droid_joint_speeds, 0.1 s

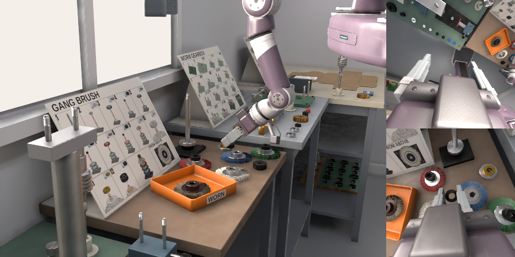R joints 24 72 56 76 -1 -69 0, 372 -323 82, 65 -28 -70, -39 -92 0, 30. L joints 18 29 0 96 0 55 -18, 467 318 489, 0 0 -100, 0 -100 0, 94. Torso joints 895. Base. Camera 357 935 497, 10 -95 -29, -99 -11 1

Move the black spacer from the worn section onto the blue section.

[0.32, 0.06, -0.04, -0.08, 0.00, 0.05, -0.01, 0.78, 0.00, 0.01, 0.00, -0.01, 0.00, 0.00, 0.00, 0.00, 0.000, 0.000, 0.000, 0.00]
